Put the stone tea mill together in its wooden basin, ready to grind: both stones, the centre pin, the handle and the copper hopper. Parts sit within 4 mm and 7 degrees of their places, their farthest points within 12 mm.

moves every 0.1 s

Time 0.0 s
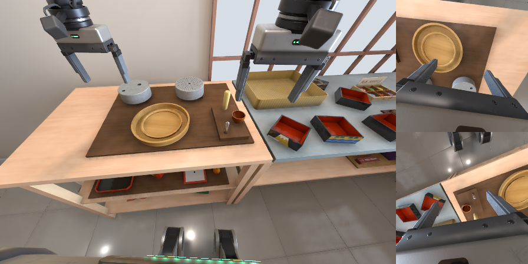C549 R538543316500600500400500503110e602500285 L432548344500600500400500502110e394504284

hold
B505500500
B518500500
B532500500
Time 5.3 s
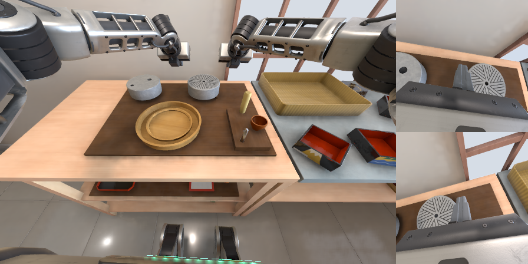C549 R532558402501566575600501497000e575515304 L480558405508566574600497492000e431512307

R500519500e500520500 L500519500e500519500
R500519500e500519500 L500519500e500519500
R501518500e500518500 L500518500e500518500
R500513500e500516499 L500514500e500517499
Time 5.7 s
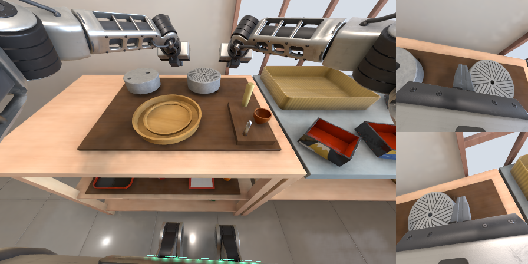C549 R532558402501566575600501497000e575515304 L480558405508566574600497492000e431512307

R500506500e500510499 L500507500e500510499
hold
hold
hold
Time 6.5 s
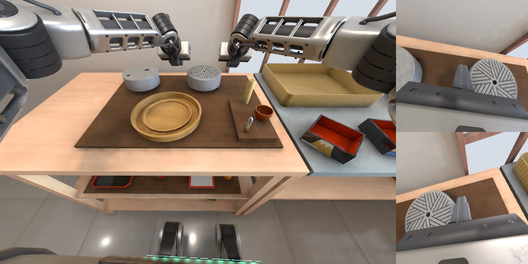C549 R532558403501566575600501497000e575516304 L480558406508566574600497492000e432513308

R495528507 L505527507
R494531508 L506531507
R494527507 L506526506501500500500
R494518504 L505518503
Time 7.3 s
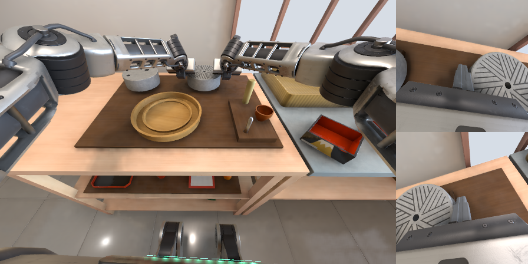C549 R529571406504566575600501494000e568524306 L483571408505565576600499494000e439521310

R468500496 L532500492
hold
R467500496
hold
R467499496 L533499492
R467492496500494503500 L533491492
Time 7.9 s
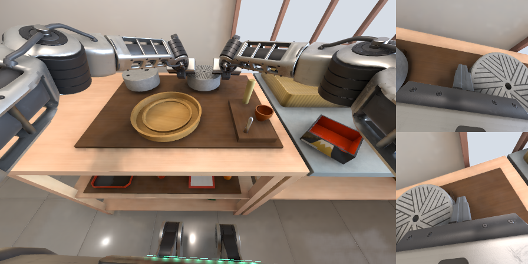C549 R529571406506566575600500493000e567524306 L483571408503565576600500496000e440521310

R467482495 L530482490499504498500
R461471485501493503500 L523471480500503498500
R455461472502492503500 L515462467501503497500
R448464459502492502500 L506465454502502497500
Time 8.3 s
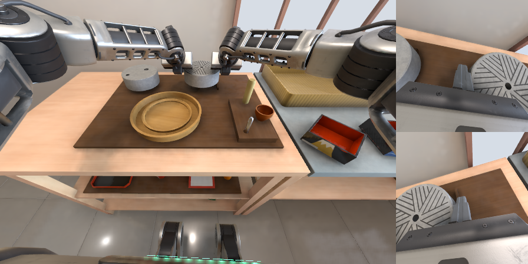C549 R525563399503567574600500496000e570519305 L479563400501566575600500498000e433514307

R445473453502492502500e502475496 L500474448501502497500e463469484
R444483449502492503500e499479496 L497483445501502497500e463475482
R445486447502493503500 L495486444501502498500e465481480
R447489446501493503500 L495488444501501498500e466487479
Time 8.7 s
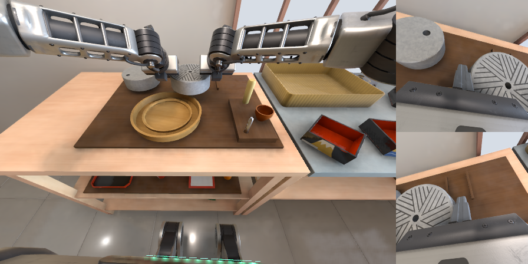C549 R513561380500567574600500500000e574512303 L467561379498566575600500502000e414505299

R447489446501492503500 L493489445501501498500e469491479
R448489446502493503500 L492489446501501498500e470492477
R449491447502493503500 L491491447501501498500e471495476
R452495451502493503500 L492495451e474499477
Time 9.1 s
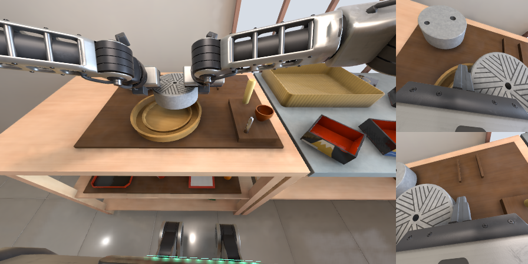C549 R502561363497567574600500505000e572508303 L457561360495566575600500506000e398504287

R457499456501493503500 L495499457501502498500e478503480
R463502466 L501502469501501498500e488503489
R470501477 L507501480
R476497486502496503500 L514497490
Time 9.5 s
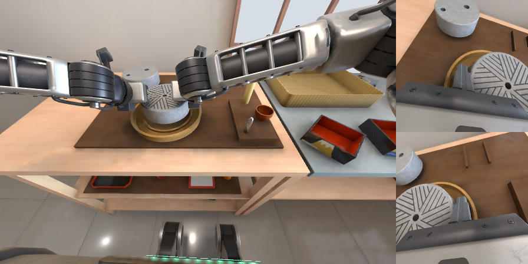C549 R495566350494567574600500508000e568509304 L449566347494566574600500509000e389507280

L517493495
hold
R481490494
L518490498
R480491494 L518491498502504498500
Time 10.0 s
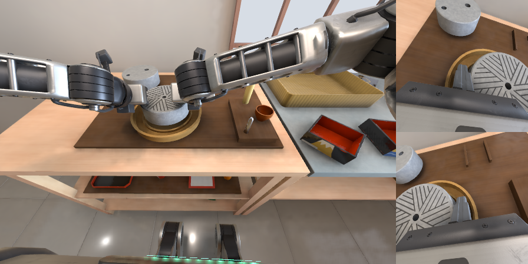C549 R495566350494567574600500508000e567509304 L449566346493566575600500509000e389508280

R480493494 L517493498
R480496494 L517496499
R480498494 L518498499
R481500493 L518500498
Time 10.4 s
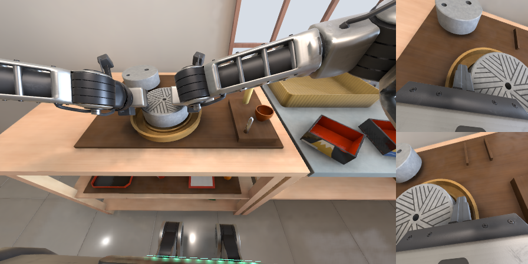C549 R494568350494567574600500508000e567511304 L449568347493566575600500509000e389509280

R481500493 L519500498
R481500494 L519500498
R481499494 L519499498
R480497493 L518497498
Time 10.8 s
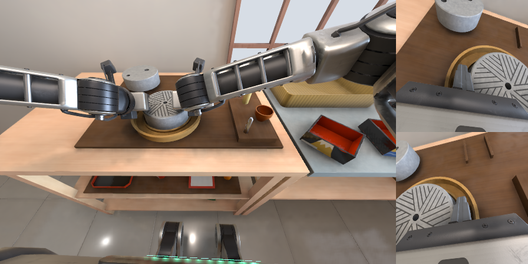C549 R494571350494566575600500508000e566513305 L449571347493565575600500509000e389511281

R480498493
hold
hold
R488497496 L510497498
R496494499 L502494499e496497493
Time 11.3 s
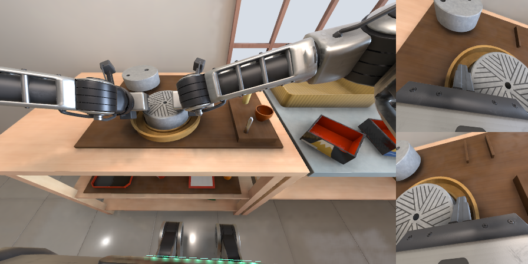C549 R494571350492566575600501510000e567513305 L449571347496566575600499507000e388511280

R502482500 L497482500
R509470499 L490469500
R522470490496499500500e526479488 L479466498497503500500
R532475480492498499500e537479483 L470468497494506500500
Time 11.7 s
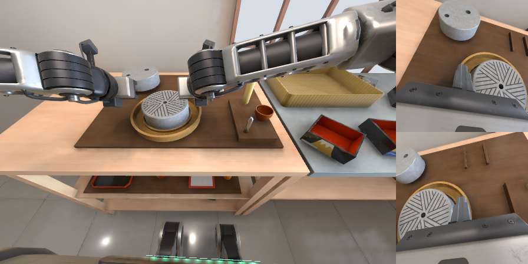C549 R500560348489569572599503512000e574507302 L443559346499567574600499502000e383508272

R539483472489497499500e544484479 L471474497494508499500
R543491467487497499537 L477485498495507499500e485513474
R545494466487497498500 L486494499e492512487
R546495465487496498500
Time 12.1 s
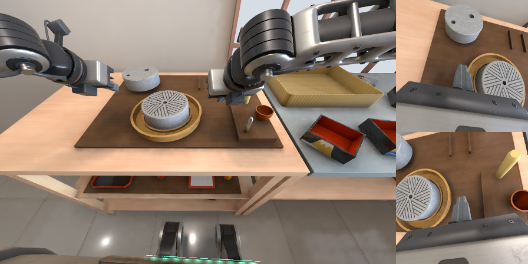C549 R518556334488580559599503517000e593502293 L434553345506571570600497495000e377513260

R545495465486496498500 L499500500500500501500
R544495466487497498500
R536496472489498498500
R526497479492498499500
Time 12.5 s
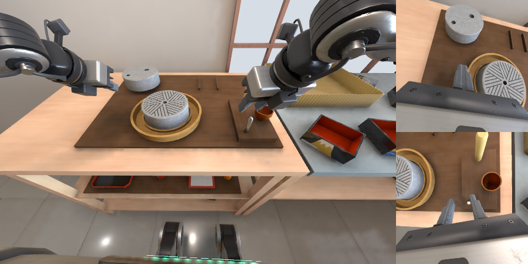C549 R535554321487589544598504520037e610504279 L434553345505571570600498495000e376513260

R514499489495499499500
hold
hold
R500500500
R500501500
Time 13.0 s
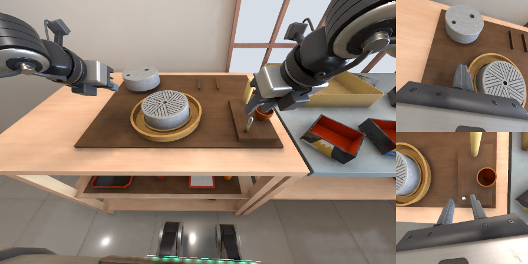C549 R537554320488590541598504521037e613505276 L434553345505571570600498495000e377513260

R500507501500500499500
R500514503500501498488
R500521504500502497500
R500523504e494504508
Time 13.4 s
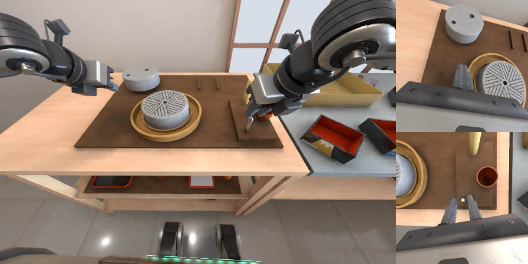C549 R537559321491591541598501519025e612507278 L434553345505571570600498495000e377513260

R499521504500501498500
R499515503
R500508501500500500500
hold
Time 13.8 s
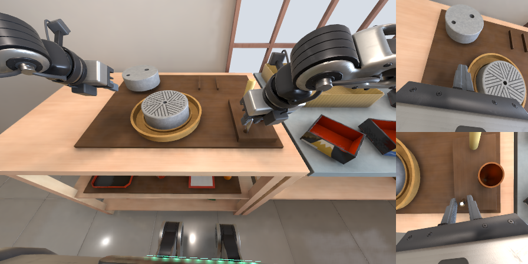C549 R537566322493591541598500518025e610508280 L434553345505571570600498495000e377513260

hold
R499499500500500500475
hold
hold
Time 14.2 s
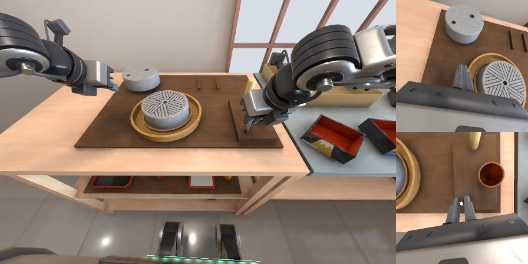C549 R537566322492591541598500519011e610508280 L434553345505571570600498495000e377513260

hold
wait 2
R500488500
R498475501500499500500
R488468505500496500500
